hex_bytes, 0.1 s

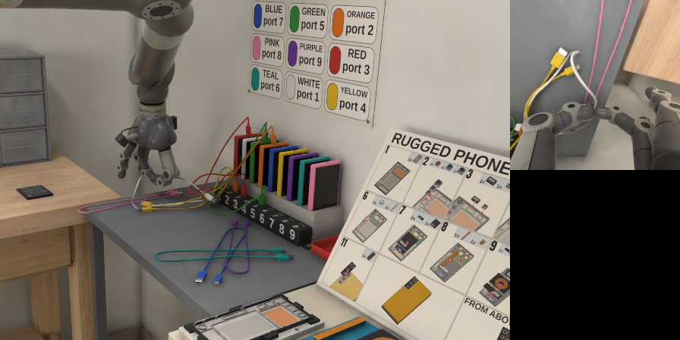R -222 431 1314, -1 98 19, -73 -14 66, 0, tips 0 -12 157, 30 95 176, 0 6 160, -30 94 176. Base. Camera 473, 1 29 96, 100 -4 0

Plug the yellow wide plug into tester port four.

800800800800800800FFF800800800800800800800800800800800800800800800
